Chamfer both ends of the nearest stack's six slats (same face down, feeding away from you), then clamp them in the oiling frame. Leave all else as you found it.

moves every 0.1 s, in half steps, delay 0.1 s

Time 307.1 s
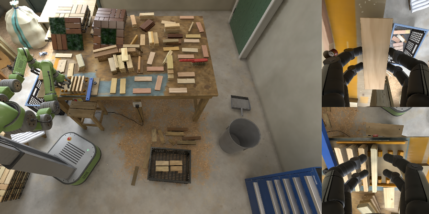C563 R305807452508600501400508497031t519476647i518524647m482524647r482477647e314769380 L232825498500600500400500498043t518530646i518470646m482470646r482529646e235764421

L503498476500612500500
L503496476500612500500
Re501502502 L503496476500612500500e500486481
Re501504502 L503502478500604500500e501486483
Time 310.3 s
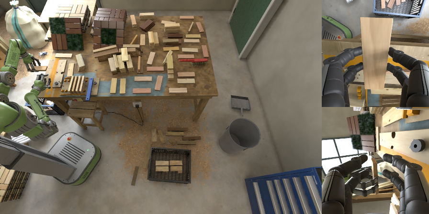C563 R259802470499525597498597475028t519478647i518522647m482522647r482478647e308788349 L229805496500600492496508600043t519529646i518470646m482470646r482529646e234746424

R440502536518498498500
R461502530510498499500 L501494497498500501500
R481500519 L501496497
R493498511
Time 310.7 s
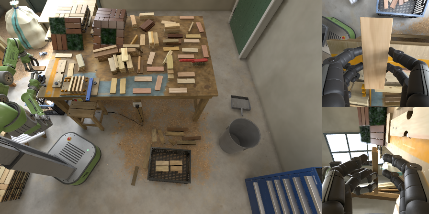C563 R246803478497511599501599489028t519478647i518522647m482522647r482478647e298783359 L229803494500599490497510599043t519529646i518470646m482470646r482529646e234744423

hold
hold
hold
hold
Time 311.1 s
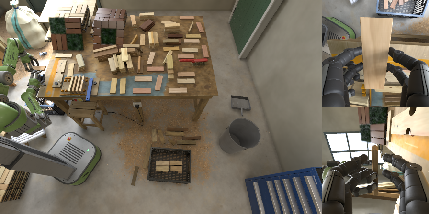C563 R245803479497511599501599489028t519478647i518522647m482522647r482478647e297783360 L229802494500599490497510599043t519529646i518470646m482470646r482529646e234744423

hold
hold
R501498502
R501500508
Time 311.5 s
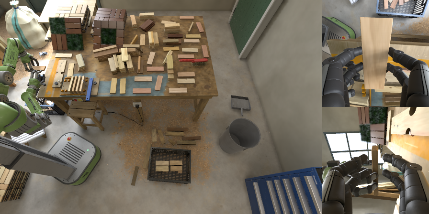C563 R245803479497511599501599489028t519478647i518522647m482522647r482478647e297783360 L229803494500599490497510599043t519529646i518470646m482470646r482529646e234744423

R501500521
R499500530
R500502534501502502500
R499502530t500503500i500497500m500497500r500503500
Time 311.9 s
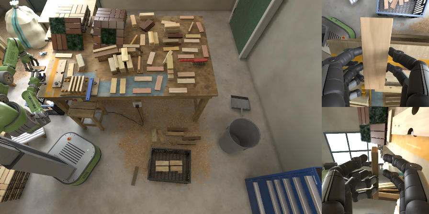C563 R245803485497511599501599489028t519478647i518522647m482522647r482478647e294779365 L229803494500599490497510599043t519529646i518470646m482470646r482529646e234744423

R499500517500500500500t500506500i500494500m500495500r500505500
Rm500495500r500505500
R501498497t500506500i500494500m500495500r500505500
Rt500506500i500494500m500495500r500505500
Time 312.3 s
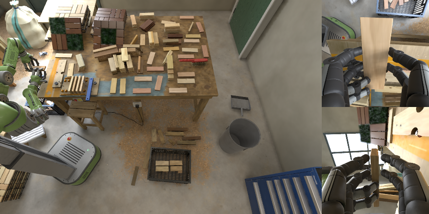C563 R245804488497511599500599489019t519483647i518518647m482518647r482482647e293778367 L229803494500599490497510599043t519529646i518470646m482470646r482529646e234744423

Rt500501500i500494500m500495500r500505500
Ri500499500m500495500r500506500 Lt500473490i500540482m500538485
Rt500508497i500490496m500491497r500509497
Rt500520491i500476488m500478489r500524488
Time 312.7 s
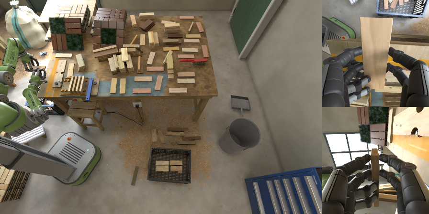C563 R245804488497511599500599489014t519484647i518514648m482514647r482485648e293778367 L229803494500599490497510599043t519529646i518470646m482470646r482529646e234744423

Rt500528485i500464478m500466478r500536477
Rt500528484i500462475m500463476r500538475
Rr500537476
hold
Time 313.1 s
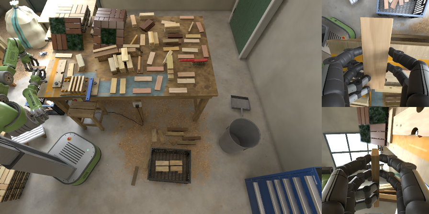C563 R245804488498511599500599489009t519488646i518513646m482513646r482487646e293777367 L229803494500599490497510599043t519529646i518470646m482470646r482529646e234744423

hold
Lt500479493i500531488m500530490r500471489
Lt500493499i500511498m500511498r500489498
Lt500501500i500500501m500499500r500501500
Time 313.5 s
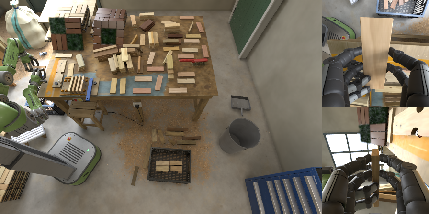C563 R245804488498511599500599489009t519488646i518513646m482513646r482487646e293777367 L229803494500599490497510599044t518529646i518470646m482470646r482529646e234744423

Lt500501500i500499500m500499500r500501500
Lt500502500i500499500m500499500r500501500
Lt500502500i500499500m500499500r500502500
Lt500506500i500496500m500495500r500506500
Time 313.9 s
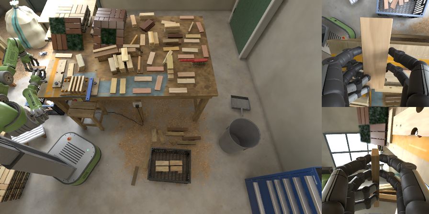C563 R245804488498511599500599489009t519488646i518513646m482513646r482487646e293777367 L229802494500599490497510599049t518532646i518467646m482467647r482531646e234744423

Lt500506500i500493500m500493500r500507500
R501496497 Lt500505500i500494500m500495500
Li500497500
hold
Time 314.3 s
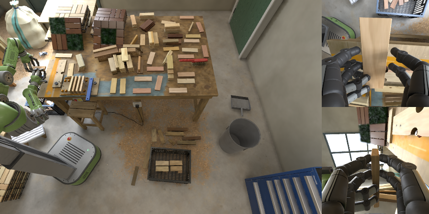C563 R245804488497511599500599489009t519488646i518513646m482513646r482487646e293778367 L229802494500599490497510599060t518538646i518462647m482461647r482537646e234744423

hold
R503496497 L501494497
R508494493496500501500 L500480500
R521492487492502502500 L501464504
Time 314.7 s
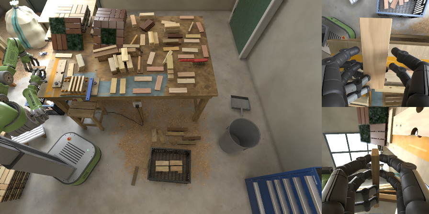C563 R245804488497511599500599489009t519488646i518513646m482513646r482487646e293778367 L229802494500599490497510599062t518539646i518461647m482461647r482538646e234744423

R545484477484504508500 L501460516
R568480463474504511500 L501466527
R582472456466504513500e532522470 L502478525e498500532
R587470452463506514500e549518463 L501488515
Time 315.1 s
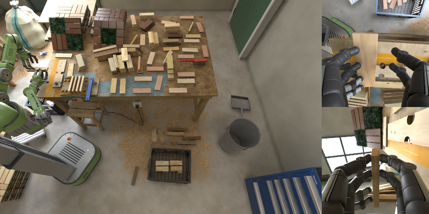C563 R255801483499525597495597475009t519488646i518513646m482513646r482487646e303784358 L229795498500599489497511599062t518539646i518461647m482461647r482538646e234740429

R582468450458512520500e535508478 L499496504
R577474447454520528500
R567472448450532540500 L501498497
R561474448447542549500 L506500498500496500500
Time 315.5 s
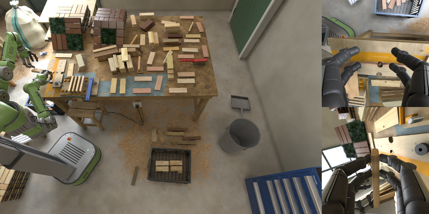C563 R272796473501553585476582449009t519488646i518513646m482513646r482487646e309784356 L229794500500599489497511599062t518539646i518461647m482461647r482538646e233740430

R555476448447552551500 L523506501502482499500
R555480448449560548500 L546514504503466501500
R555486450449564542500 L572522508504446501500
R554490453449566538500 L592528510504428501500
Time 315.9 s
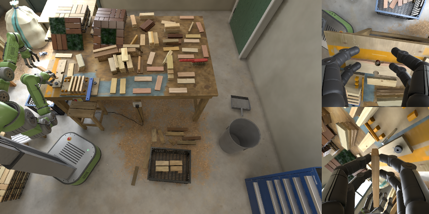C563 R283793461503581559432545442009t519488646i518513646m482513646r482487646e309779364 L235797501502600491480510598062t518539646i518461647m482461647r482538646e237745430

R556494458452568533500 L602532511505420503500
R556498465455568530500e507476534 L603532512505418503500e542536507
R558504477460562526500 L603532512505418503500
R556510490464556518500 L605532512505416503500
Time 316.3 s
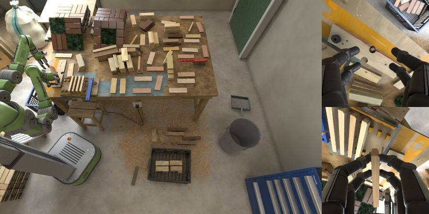C563 R294793453503596528405511470009t519488646i518513646m482513646r482487646e312773373 L256804504504600495431506572062t518539646i518461647m482461647r482538646e245753431

R554522499468544511500 L606532514503416503500
R547532501473530507500 L603534512503418503500
R538538500480516502500 L597536512504424505500
R527536499485508501500 L587540509503430503500
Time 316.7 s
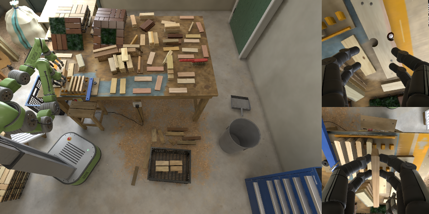C563 R304798452500600506400500496009t519488646i518513646m482513646r482487646e316768379 L277811508502600499403502522062t518539646i518461647m482461647r482538646e256756435

R518526498491502499500 L568540507503446501500
R509516497494500500500 L544540505503464501500
R503506497 L521532501503482501500
L506522498502492499500
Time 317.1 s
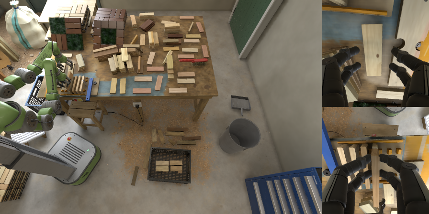C563 R308804452500600499400500498009t519488646i518513646m482513646r482487646e317768381 L290820510499600500401499488062t518539646i518461647m482461647r482538646e262755438

R501496497502500499500 L499510496
hold
R501498496
hold
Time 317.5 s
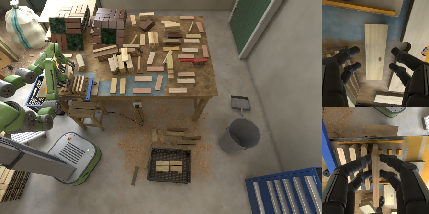C563 R308804452500600500400500498009t519488646i518513646m482513646r482487646e317768380 L290822510500600500401500486062t518539646i518461647m482461647r482538646e261756437

hold
hold
hold
L500502500
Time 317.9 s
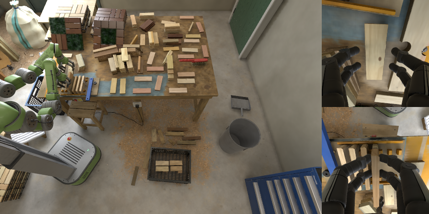C563 R308804452500600500400500498009t519488646i518513646m482513646r482487646e317769380 L290822510500600500401500487062t518539646i518461647m482461647r482538646e261756437

L499510503
L499522504500502500500
L500530506
L499530504
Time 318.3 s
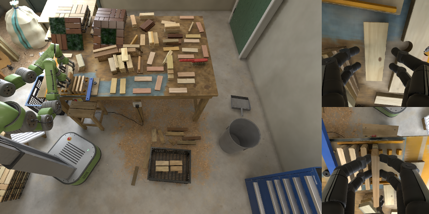C563 R308804452500600500400500498009t519488646i518513646m482513646r482487646e317769380 L290825511500600500401500487062t518539646i518461647m482461647r482538646e262755439

L499526503500500500500
L499516498
Rt500526486i500463477m500463476 L501506496t500497500i500503500m500503500r500497500
L501500496t500492500i500508500m500508500r500492500
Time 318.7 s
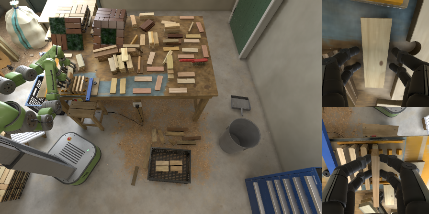C563 R308804452500600500400500498009t519488646i518513646m482513646r482487646e317769380 L290831512500600500401500487062t518539646i518461647m482461647r482538646e262753441

Lt500488500i500512500m500512500r500488500
Lt500497500i500504500m500504500r500496500
Lt500489497i500517496m500517496r500484496
Lt500479493i500531489m500531489r500470489
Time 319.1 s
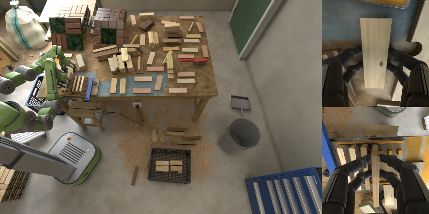C563 R308804452500600500400500498009t519488646i518513646m482513646r482487646e317769380 L290831512500600500401500487048t518531647i518468647m482468647r482531647e262754441

Lt500472489i500540483m500540483r500460483
Lt500473490r500461484
Lm500538484r500462484
L499490496
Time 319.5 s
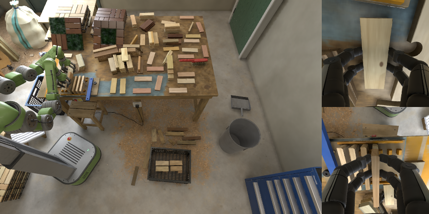C563 R308804452500600500400500498009t519488646i518513646m482513646r482487646e317769380 L290831512500600500401500487044t518529645i518470646m482470646r482529646e262754441

L499482496
L498460494500498500500
L494442494500494500500
L477440487500480500500
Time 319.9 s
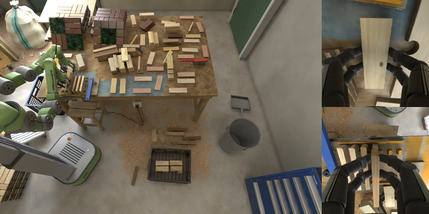C563 R308804452500600500400500498009t519488646i518513646m482513646r482487646e317769380 L290826512500600500401500486044t518529646i518470646m482470646r482529646e261755439

L455454477500464500500
R492496496501500497500 L431474468500444500500
R484498497501500496500 L412488462498428501500
R470500497499500492500 L400498457498420501500
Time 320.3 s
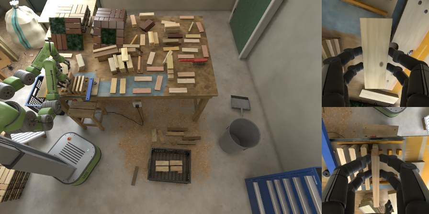C563 R307804452500600500400500498009t519488646i518513646m482513646r482487646e317768380 L281818508500600501407501464044t518529646i518470646m482470646r482529646e256760434

R461504496499498490500 L397500456498416501500
R463516497501498491500 L397500456498416501500
R475528495501500496500 L400500457499416503500
R488536496501500497500 L402502457499418503500
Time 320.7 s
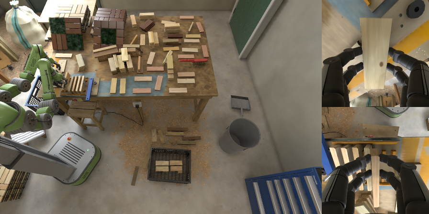C563 R300806452507600499400507497009t519488646i518513646m482513646r482487646e312768381 L261818500501600500442501419044t518529646i518470646m482470646r482529646e246769425

R497534497 L407506459498422501500
R501532497 L419516464498432501500
R502524499 L438528472499446503500
R501524497 L465544482499466503500
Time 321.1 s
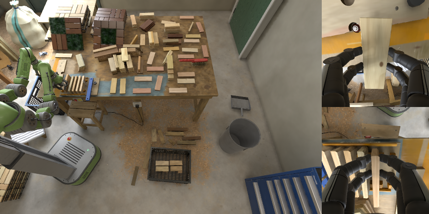C563 R299814452508600500400508497009t519488646i518513646m482513646r482487646e311772380 L240821491501600500497500400044t518529646i518470646m482470646r482529646e237776415

R501522497 L488554489501484502500
R501516497 L507546496
R501510497 L516530497
Re500488500 L516512499500500500500
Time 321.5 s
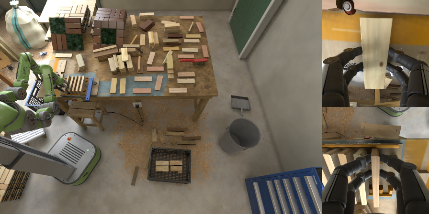C563 R299818452508600500400508497009t519488646i518513646m482513646r482487646e312773379 L238831490500600500508500400044t518529646i518470646m482470646r482529646e237779413

Re502488499 L514502498e503502503
Re502492499 Le503496503
R501500497
hold
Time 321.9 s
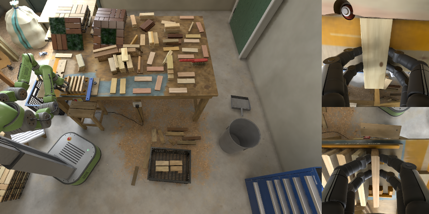C563 R299819452508600500400508497009t519488646i518513646m482513646r482487646e312772379 L239832490500600500509500400044t518529645i518470646m482470646r482529646e238779413

hold
Rt500521489i500469482m500469481r500531482 L506498500
Rt500508497i500487495m500487495r500513495 L505498503
Rt500499500i500500501m500500501r500500501 L503498509
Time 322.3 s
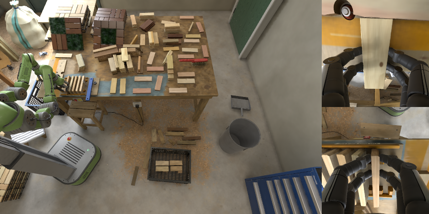C563 R299819452508600500400508497009t519488646i518513646m482513646r482487646e312772379 L239832490500600500509500400044t518529645i518470646m482470646r482529646e238778414

Rt500499500i500501500m500501500r500499500 L502498518
R499498498t500499500i500501500m500501500r500499500 L501498527
Rt500499499i500502499m500502499r500499499 L502498531
R499496498t500495499i500505499m500505499r500496499 L502498531
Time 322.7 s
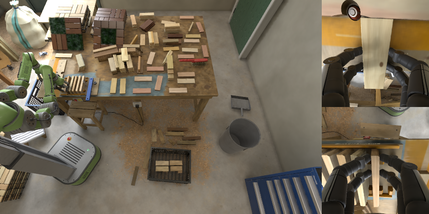C563 R298819452508600500400508497014t519485647i518515647m482515647r482485647e312772379 L239832494500600499508500400044t518530646i518470646m482470646r482529646e238776419

R499492498t500491499i500508499m500509499r500491499 L502500531
R499478498t500492500i500507500m500507500r500490499 L500498534
R497464499t500496501r500494501 L501498535
R497454499r500498501 L501498535
